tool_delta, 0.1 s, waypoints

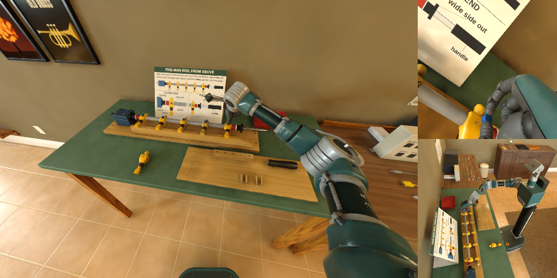R 97 427 554, 0 100 0, 18 0 98, 0, tips 18 37 106, 20 60 109, 6 45 63, -10 42 56, -22 41 51. Base. Head 0 44. Camera 529, -1 70 71, 100 1 0

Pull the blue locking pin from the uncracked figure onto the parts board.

R496480490500500500501t501508495i500489493m500499500r500501499l500500500 B500500500 E499500
